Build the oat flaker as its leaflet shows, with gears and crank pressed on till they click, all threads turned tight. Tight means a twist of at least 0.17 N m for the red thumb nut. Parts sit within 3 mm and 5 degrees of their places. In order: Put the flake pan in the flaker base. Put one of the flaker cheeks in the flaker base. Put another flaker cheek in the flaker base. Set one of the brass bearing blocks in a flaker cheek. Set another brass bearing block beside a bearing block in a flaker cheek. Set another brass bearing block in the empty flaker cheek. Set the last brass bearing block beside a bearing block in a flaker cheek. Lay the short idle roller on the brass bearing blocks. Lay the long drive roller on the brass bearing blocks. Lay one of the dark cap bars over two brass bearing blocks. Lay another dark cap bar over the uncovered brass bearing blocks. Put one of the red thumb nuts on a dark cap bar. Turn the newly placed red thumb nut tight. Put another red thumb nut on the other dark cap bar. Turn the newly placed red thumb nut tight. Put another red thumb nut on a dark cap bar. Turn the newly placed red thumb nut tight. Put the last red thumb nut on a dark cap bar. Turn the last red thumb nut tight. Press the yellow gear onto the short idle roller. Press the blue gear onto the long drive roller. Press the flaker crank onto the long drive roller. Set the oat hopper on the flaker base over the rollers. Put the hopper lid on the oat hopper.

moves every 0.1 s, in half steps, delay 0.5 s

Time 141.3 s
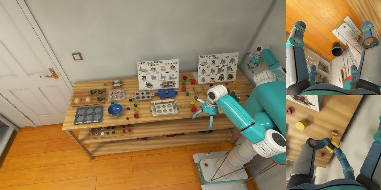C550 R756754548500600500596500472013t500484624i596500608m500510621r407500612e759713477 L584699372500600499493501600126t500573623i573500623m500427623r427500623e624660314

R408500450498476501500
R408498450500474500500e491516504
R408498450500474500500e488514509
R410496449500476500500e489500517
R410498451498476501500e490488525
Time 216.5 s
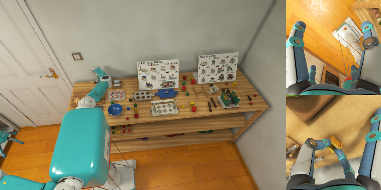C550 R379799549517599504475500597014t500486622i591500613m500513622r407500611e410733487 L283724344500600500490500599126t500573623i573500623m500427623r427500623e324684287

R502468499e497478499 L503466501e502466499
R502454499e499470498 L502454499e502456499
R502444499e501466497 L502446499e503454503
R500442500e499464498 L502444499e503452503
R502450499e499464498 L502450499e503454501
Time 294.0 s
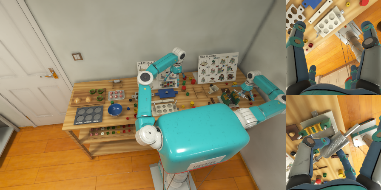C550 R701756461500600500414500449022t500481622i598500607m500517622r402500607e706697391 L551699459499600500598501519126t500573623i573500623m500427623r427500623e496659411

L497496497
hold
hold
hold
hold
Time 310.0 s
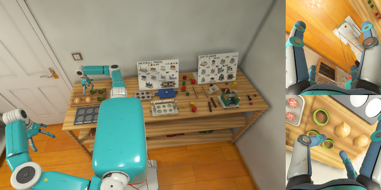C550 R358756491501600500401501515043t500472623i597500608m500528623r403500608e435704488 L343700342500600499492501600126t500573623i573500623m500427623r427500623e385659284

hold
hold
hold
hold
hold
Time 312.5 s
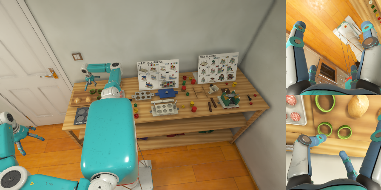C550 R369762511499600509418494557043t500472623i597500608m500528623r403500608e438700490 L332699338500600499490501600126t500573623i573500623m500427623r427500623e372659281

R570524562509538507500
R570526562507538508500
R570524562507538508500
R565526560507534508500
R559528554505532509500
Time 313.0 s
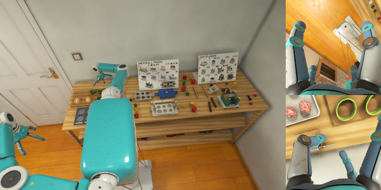C550 R388769529498599516445485582043t500472623i597500608m500528623r403500608e452704488 L332699338500600499490501600126t500573623i573500623m500427623r427500623e372659281

R545530539505524507500
R531528527504516505500
R518522515503508501500
R506516504
hold
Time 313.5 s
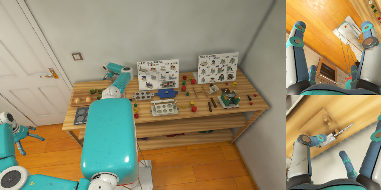C550 R406777546497597523477477595043t500472623i597500608m500528623r403500608e459709485 L332699338500600499490501600126t500573623i573500623m500427623r427500623e372659281

hold
hold
R501508504501502502500
R500520506
R501532508500502500500
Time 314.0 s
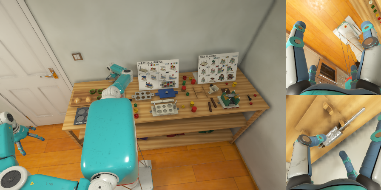C550 R412783551497597526488474596043t500472623i597500608m500528623r403500608e459714484 L332699338500600499490501600126t500573623i573500623m500427623r427500623e372659281

R501538510
R499536511500502500500
R499530509
R499522504
R501512502
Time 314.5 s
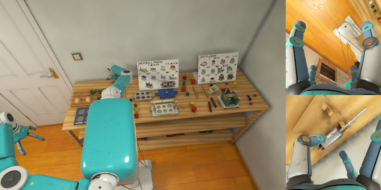C550 R412786552497597526489474596043t500472623i597500608m500528623r403500608e458715483 L332699338500600499490501600126t500573623i573500623m500427623r427500623e372659281

R503504501
hold
hold
hold
Rt500505500m500495500
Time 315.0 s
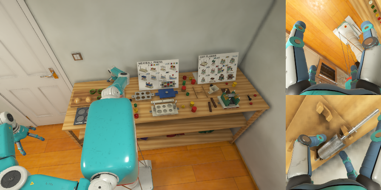C550 R412795555497597526491474596043t500472623i597500608m500528623r403500608e451721483 L332699338500600499490501600126t500573623i573500623m500427623r427500623e372659281

hold
Rt500505500m500495500
Rt500505500m500495500
Rt500505500m500495500
Rt500505500m500495500
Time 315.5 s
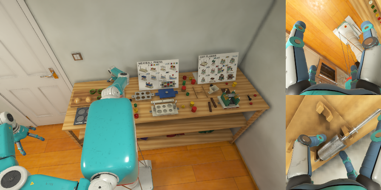C550 R412795555497597526491474596043t500472623i597500608m500528623r403500608e450721483 L332699338500600499490501600126t500573623i573500623m500427623r427500623e372659281

Rt500505500m500494500
R500498500t500506497i499500501m500491496r501500501
Rt500516491i495500504m500477487r505500504
Rt500524484m500465475
Rt500526482i495500504m500464472r505500504
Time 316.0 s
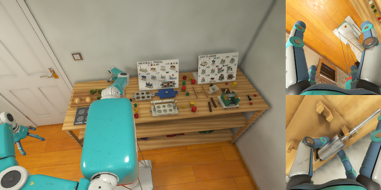C550 R412795555497597526491474596028t500480623i597500608m500521624r403500608e450721483 L332699338500600499490501600126t500573623i573500623m500427623r427500623e372659281

Rt500526483i495500504m500464473r505500504
Ri495500504r505500504
Rt500525484i495500504r505500504
Ri494500504r506500504
Ri508500493r491500492
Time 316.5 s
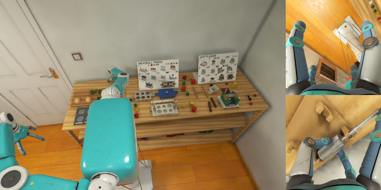C550 R412796555497597526491474596023t500482622i593500611m500519623r407500611e450721483 L332699338500600499490501600126t500573623i573500623m500427623r427500623e372659281

Ri511500490r491500493
Ri513500488r490500492
Ri508500492r494500494
Ri502500498
Ri499500501
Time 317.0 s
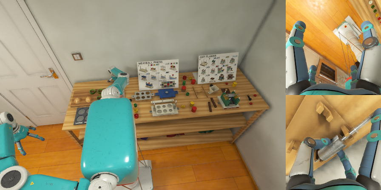C550 R412796555497597526491474596023t500483622i589500615m500519623r414500617e450721483 L332699338500600499490501600126t500573623i573500623m500427623r427500623e372659281

Ri499500501
hold
hold
hold
R500490500
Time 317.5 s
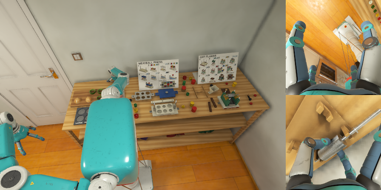C550 R412796555497597526491474596023t500483622i599500606m500519623r404500608e450721483 L332699338500600499490501600126t500573623i573500623m500427623r427500623e372659281

R500480500
R500470500
R502464499
R502460499
R500464500
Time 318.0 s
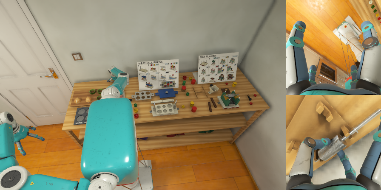C550 R412796555497597526491474596023t500483622i598500606m500519623r405500608e450721483 L332699338500600499490501600126t500573623i573500623m500427623r427500623e372659281

R500478500
hold
hold
hold
R502494499
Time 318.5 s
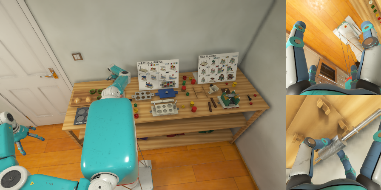C550 R412788555497597526491474596023t500483622i598500607m500519623r405500608e453718483 L332699338500600499490501600126t500573623i573500623m500427623r427500623e372659281

R502490499
R502480499
R497470491500498500500
R488460479499494498500e519474506
R478458461499488496500e523470505
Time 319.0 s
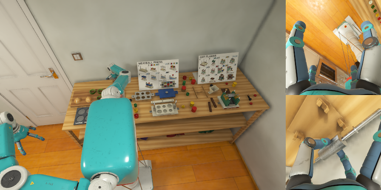C550 R412787555497597526491474596023t500483622i598500607m500519623r405500608e454716484 L332699338500600499490501600126t500573623i573500623m500427623r427500623e372659281

R465460442497484497500e524472502
R457464426496480495500
R452468415495478493500
R450472410495476493500
R447472408494474494500
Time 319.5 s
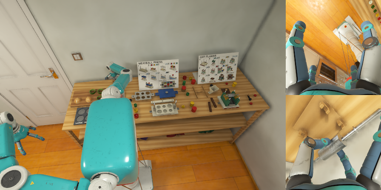C550 R410781552498597525487474596023t500483622i598500607m500519623r405500608e457713484 L332699338500600499490501600126t500573623i573500623m500427623r427500623e372659281

R447472408494474496500
R447472408494476496500
R447474408494476496500
R447474408494474496500
R447472408494474496500e460482512
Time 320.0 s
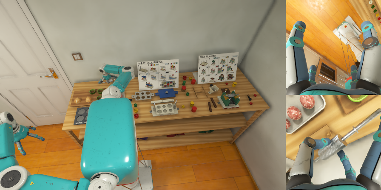C550 R397773530498598521466479592023t500483622i598500607m500519623r405500608e462707485 L332699338500600499490501600126t500573623i573500623m500427623r427500623e372659281

R447472408494476496500
R447472408494474496500
R447472408494474496500
R446472406493474498500
R448472406493474498500
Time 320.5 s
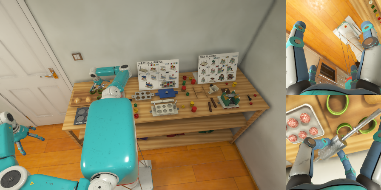C550 R383767504498599516444486582023t500483622i598500607m500519623r405500608e456704487 L332699338500600499490501600126t500573623i573500623m500427623r427500623e372659281

R449472408493476498500
R447472408495476498500
R446474406493474498500
R446472406493474498500
R448472406493474498500
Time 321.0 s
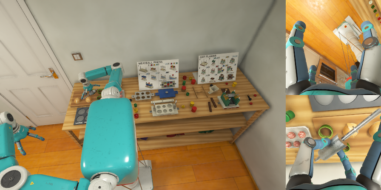C550 R368760479499599511425492566023t500483622i598500607m500519623r405500608e441700490 L332699338500600499490501600126t500573623i573500623m500427623r427500623e372659281

R448470406493474498500
R450472410494476500500e415518464
R455474418494478500500e424506465
R465478436496482499500e440492472
R476484455496488501500e459490480
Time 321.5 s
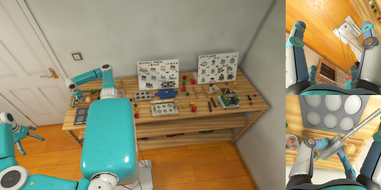C550 R353754454500600505412498547023t500483622i598500607m500519623r405500608e419702487 L332699338500600499490501600126t500573623i573500623m500427623r427500623e372659281

R487486475498492501500e477494489
R497492491498496501500
hold
R503494501
hold
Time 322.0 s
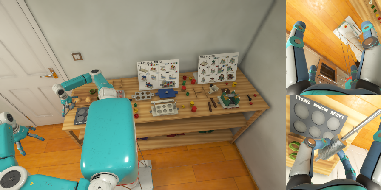C550 R341749433501600501404500528023t500483622i598500607m500519623r405500608e397707478 L331700338500600499490501600126t500573623i573500623m500427623r427500623e372659281

hold
hold
hold
R504494501
hold
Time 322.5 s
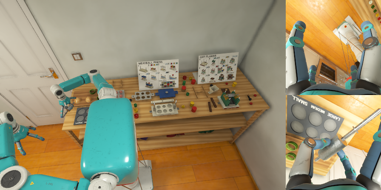C550 R340749431500600500403500526023t500483622i598500607m500519623r405500608e394706477 L332699338500600499490501600126t500573623i573500623m500427623r427500623e372659281

hold
hold
B499500500
B494500500
B488500500
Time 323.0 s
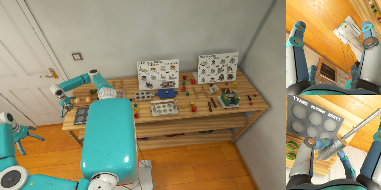C550 R340748431500600500403500526023t500483622i598500607m500519623r405500608e395706477 L332699338500600499490501600126t500573623i573500623m500427623r427500623e372659281

B482500500
B476500500
B470500500
B464500500
B458500500
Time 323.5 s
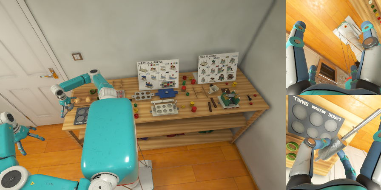C550 R341749431501600500403501526023t500483622i598500607m500519623r405500608e396706477 L333700339500600499490501600126t500573623i573500623m500427623r427500623e373659281

B453500501
B449500501
B444500500
B440500500
B437500500
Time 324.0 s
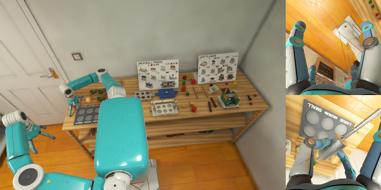C550 R358749433501600500403501526023t500483622i598500607m500519623r405500608e411706479 L349700340500600499490501600126t500573623i573500623m500427623r427500623e388659282

B434500500
B431500500
B430500500
B429500500
B427500500
